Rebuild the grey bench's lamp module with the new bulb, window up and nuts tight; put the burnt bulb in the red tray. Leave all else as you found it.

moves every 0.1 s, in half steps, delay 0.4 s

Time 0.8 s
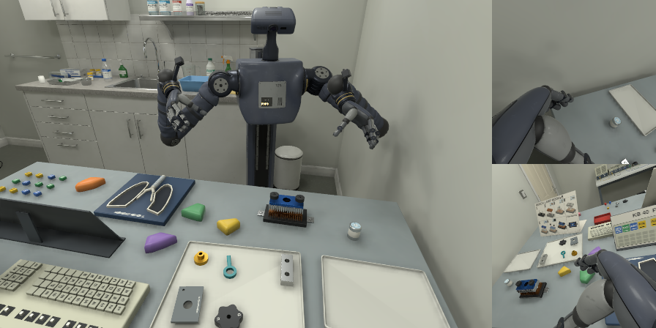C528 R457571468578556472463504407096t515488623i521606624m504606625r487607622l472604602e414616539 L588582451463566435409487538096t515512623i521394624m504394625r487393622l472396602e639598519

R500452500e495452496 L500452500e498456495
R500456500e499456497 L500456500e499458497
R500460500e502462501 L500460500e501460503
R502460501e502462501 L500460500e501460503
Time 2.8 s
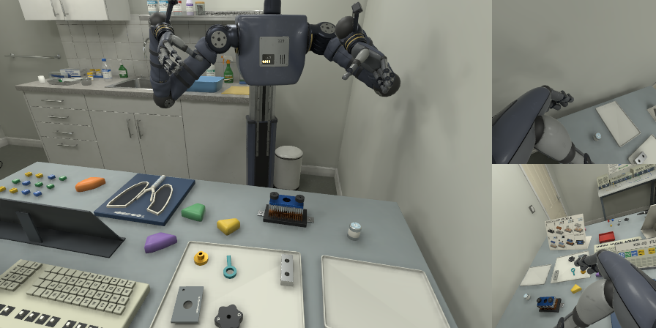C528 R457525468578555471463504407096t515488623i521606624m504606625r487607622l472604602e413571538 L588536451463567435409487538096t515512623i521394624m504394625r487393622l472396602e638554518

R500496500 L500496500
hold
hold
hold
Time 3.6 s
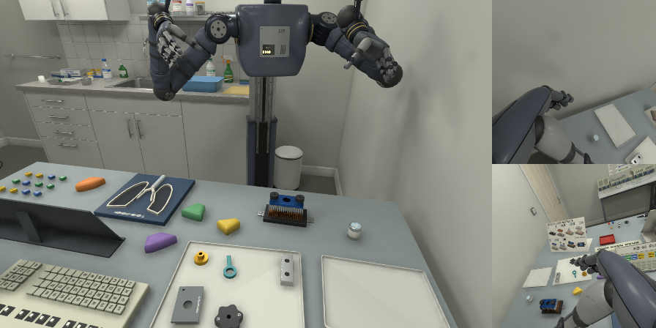C528 R457519468578556472463504407096t515488623i521606624m504606625r487607622l472604602e414563540 L588530451463567435409487538096t515512623i521394624m504394625r487393622l472396602e639545519

Rm502500500r502437471l505448498
Ri502500500m502500500r502446450l507437471
Rr502473451l505458452
Rr501495472
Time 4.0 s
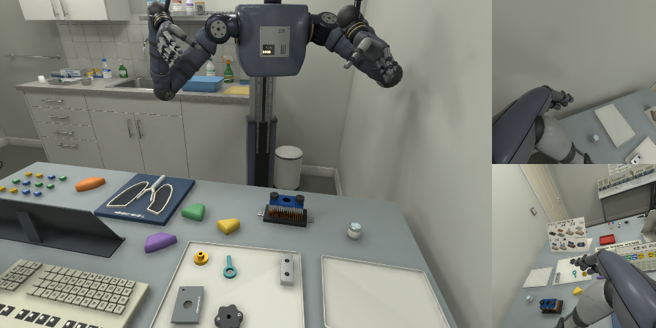C528 R457519468578556471463504407096t515488623i522605624m504606625r487602622l472603603e414563540 L588530451463566435409487538096t515512623i521394624m504394625r487393622l472396602e639545519

Rl500500482
hold
Rr500500499l501500498 B500500497
B500500489
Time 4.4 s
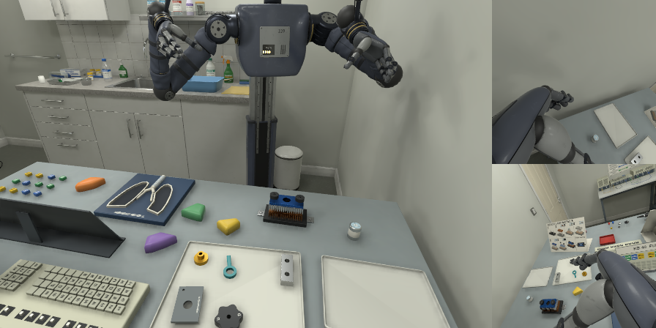C528 R457519468578556471463504407096t515488623i524605624m506606625r489540572l479538570e414563540 L588530451463566435409487538096t515512623i521394624m504394625r487393622l472396602e639545519

B500500476
R497500501 B500500462
L496498501 B500500451
L494498500 B500500442
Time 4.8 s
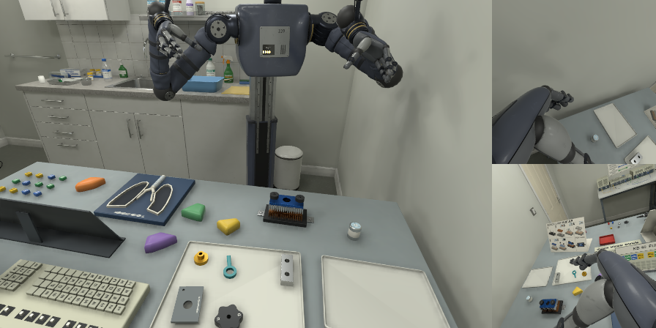C528 R457519469578556471463504407096t515488623i524605624m506606625r490540567l479539560e414563540 L588530451463566435409487539096t515512623i521394624m504394625r487393622l472396602e639545519

R497500501 B500500435
L498500499 B500500429
R499498502 B500500425
B500500423
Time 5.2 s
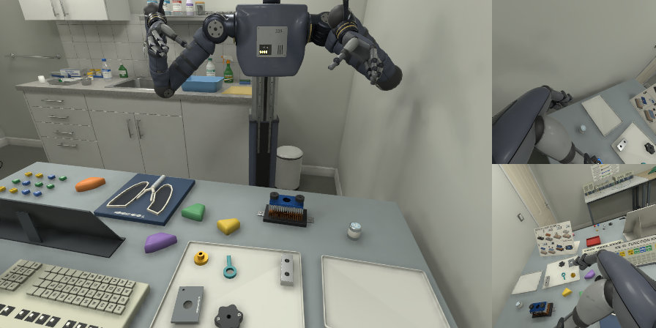C528 R444519478574556462452504412096t515488623i524605624m506606625r490540567l479539560e411563551 L572530444455566440414487550096t515512623i521394624m504394625r487393622l472396602e632545508

R499500502 B500500423
B500500426
B500500432
B500500440
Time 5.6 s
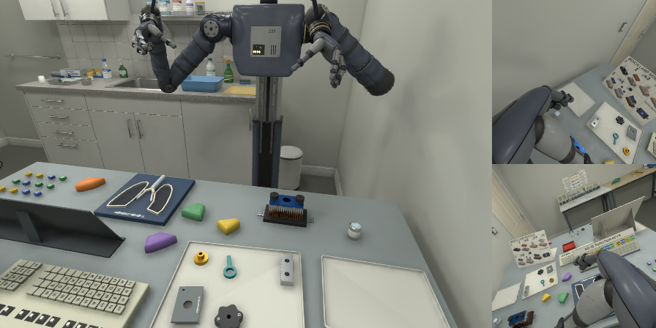C528 R424519498564556447434504425096t515488623i524605624m506606625r490540567l479539560e408563576 L542530437443566451427487567096t515512623i521394624m504394625r487393622l472396602e615545487

B500500448
B500500458
L503500499 B500500470
R501500496 L504500499 B500500483
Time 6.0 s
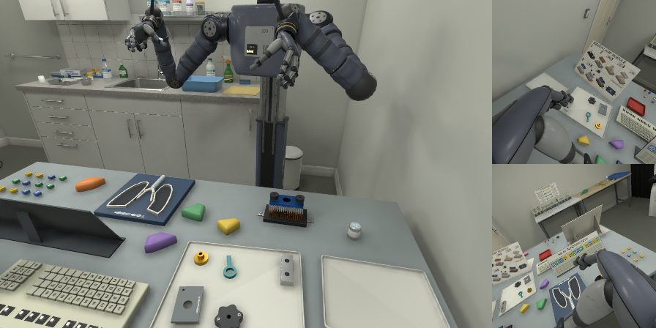C528 R410519522551555434419504441096t515488623i524605624m506606625r490540567l479539560e411563602 L511530437434567464443487581096t515512623i521394624m504394625r487393622l472396602e593545469

B502500495
R503498497 L505500498 B509500500
B520500501
B532500501
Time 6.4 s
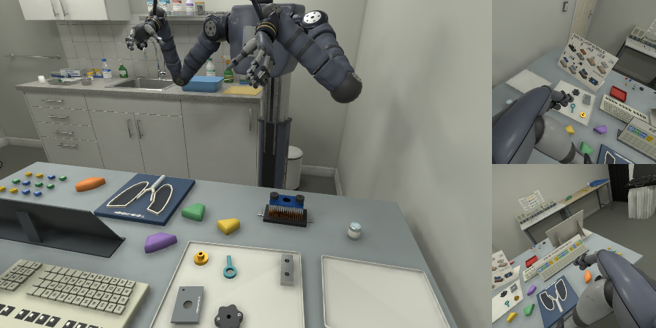C528 R404519535544555429414504450096t515488623i524605624m506606625r490540567l479539560e415563617 L496530440431567472452487587096t515512623i521394624m504394625r487393622l472396602e578545462

B543500501
B552500500
B559500500
B563500500
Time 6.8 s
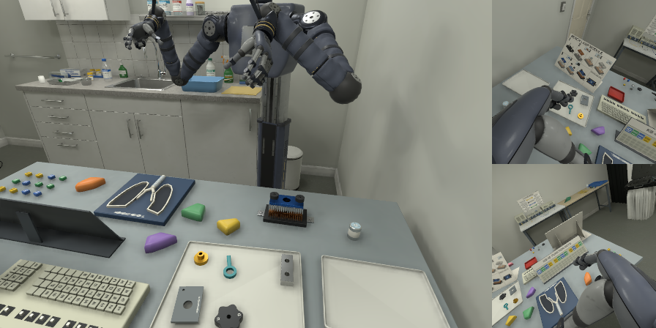C528 R402518532543555428413503451096t515488623i524605624m506606625r490540567l479539560e413563615 L493529436430566472453487587096t515512623i521394624m504394625r487393622l472396602e575545458

L500500500 B565500500
B565500500
B562500500
B557500500
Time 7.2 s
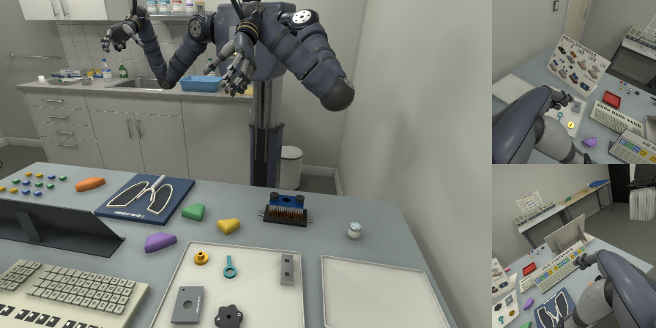C528 R391519514543555429413504451096t515488623i524605624m506606625r490540567l479539560e402563596 L482530418431566472453487587096t515512623i521394624m504394625r487393622l472396602e564545439

B549500500
B540500500
B530500500
B518500500
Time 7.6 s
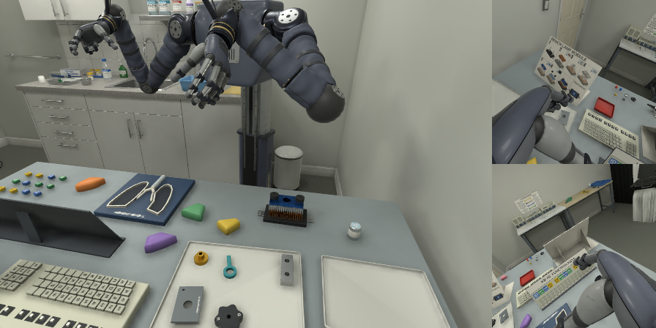C528 R374519487543556429413504451096t515488623i524605624m506606625r490540567l479539560e387563572 L466530391431567473453487587096t515512623i521394624m504394625r487393622l472396602e550545415

hold
B500500505
B499500512
B500500521
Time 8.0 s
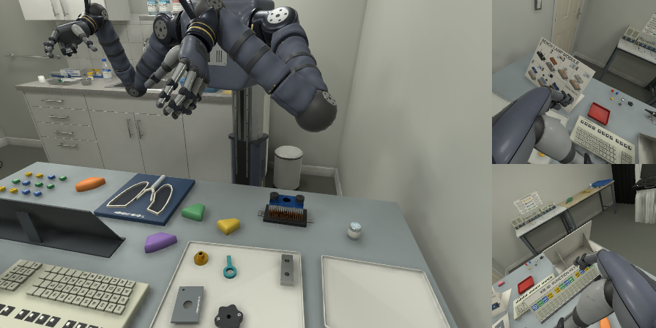C528 R366519473543556429413504451096t515488623i524605624m506606625r490540567l479539560e378563557 L457530377431567473453487587096t515512623i521394624m504394625r487393622l472396602e540545400

R500500494 B500500528
R499502491 L500504494 B500500535
B500500542
B500500549
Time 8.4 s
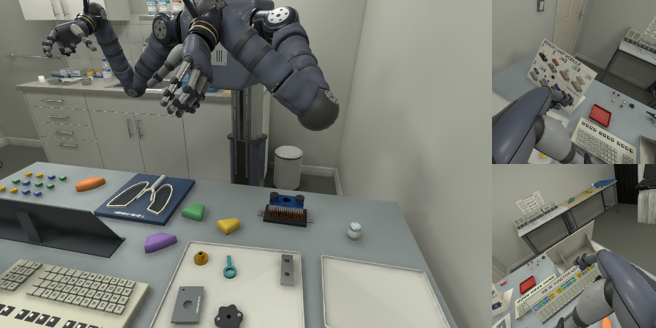C528 R367518471544555430414504449096t515488623i524605624m506606625r490540567l479539560e376563554 L461529378431566471451487586096t515512623i521394624m504394625r487393622l472396602e541545399

R503498503 B500500555
B500500560
R501500496 L503500497 B500500565
B500500570
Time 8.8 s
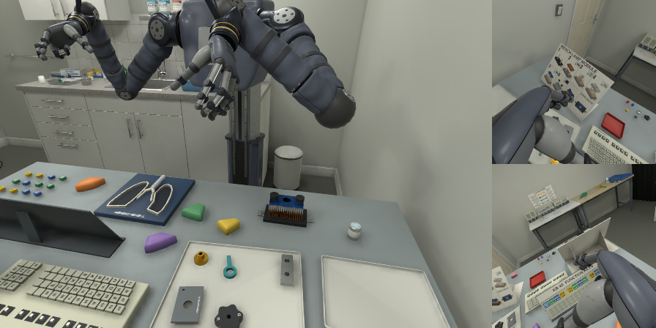C528 R373519456552556435421504439096t515488623i524605624m506606625r490540567l479539560e373563542 L476530374435567463441487580096t515512623i521394624m504394625r487393622l472396602e553545406

L502500501 B500500574
B500500578
B500500580
B500500582
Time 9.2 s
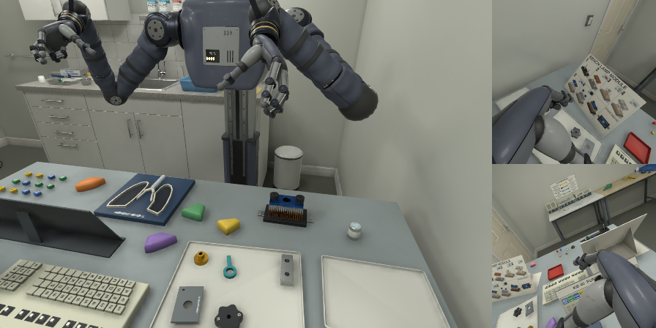C528 R386519436563555446433504426096t515488623i524605624m506606625r490540567l479539560e370563521 L503530375443567452428487568096t515512623i521394624m504394625r487393622l472396602e571545419

B500500583
B500500584
B500500584
B500500583
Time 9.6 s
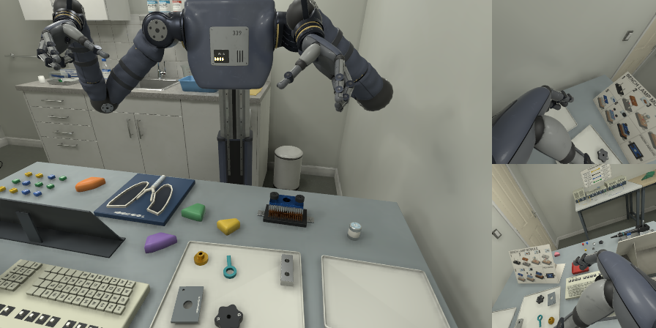C528 R407519414574556462453504412096t515488623i524605624m506606625r490540567l479539560e371563494 L535530383456566440414487549096t515512623i521394624m504394625r487393622l472396602e591545441

B500500582
B500500579
B500500576
B500500572
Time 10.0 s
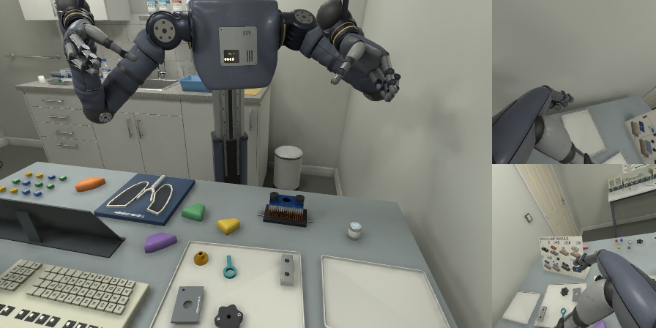C528 R435519397581556482476504403096t515488623i524605624m506606625r490540567l479539560e380563465 L567530399472566431404487526096t515512623i521394624m504394625r487393622l472396602e606545469

B500500568
B500500563
B500500558
B500500552
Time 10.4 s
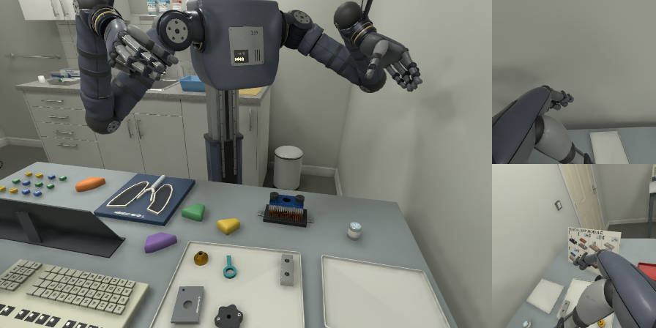C528 R464519388583556502500504400096t515488623i524605624m506606625r490540567l479539560e395563441 L592530420489566426401487503096t515512623i521394624m504394625r487393622l472396602e614545499

B500500545
B500500538
R498500499 L499500497 B500500531
R496500499 B500500524
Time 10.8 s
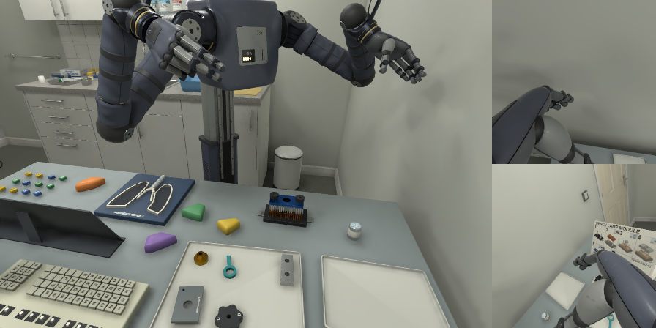C528 R488519386581556517518504402096t515488623i524605624m506606625r490540567l479539560e411563425 L608530442503566425402487484096t515512623i521394624m504394625r487393622l472396602e614545524

B500500516
R497500501 L496498499 B500500508
R497500501
L498500499
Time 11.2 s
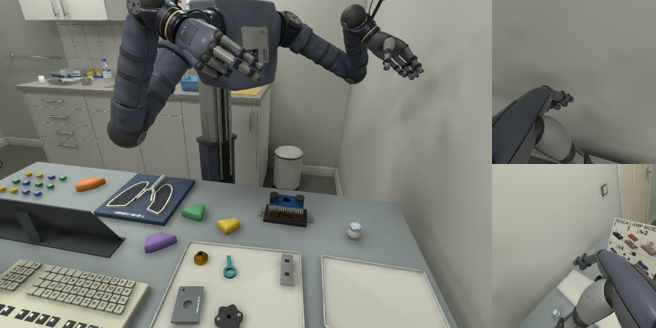C528 R502519387579556526529504404096t515488623i524605624m506606625r490540567l479539560e422563416 L615530455511566426404487474096t515512623i521394624m504394625r487393622l472396602e612545539

hold
hold
L502500501
hold
